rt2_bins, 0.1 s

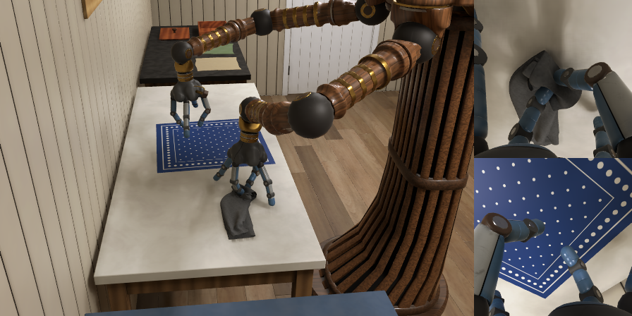R 765 -154 918, -9 0 -100, 100 -4 -9, 40, tips 0 -29 179, 146 0 157, 0 30 179, -146 0 157. L 566 193 824, 9 11 -99, -64 -76 -14, 7, tips 0 15 176, 124 0 174, -1 -12 175, -118 0 176. Base. Camera 588 1584 1689, 0 -88 -47, -100 0 0

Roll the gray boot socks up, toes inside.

0 128 128 128 128 128 128 202 128 128 128 128 128 128 128 128 128 128 128 128 128 128 128 128 128 128 209 128 132 129 130 128 126 128 124 129 123 128 125 128 128 128
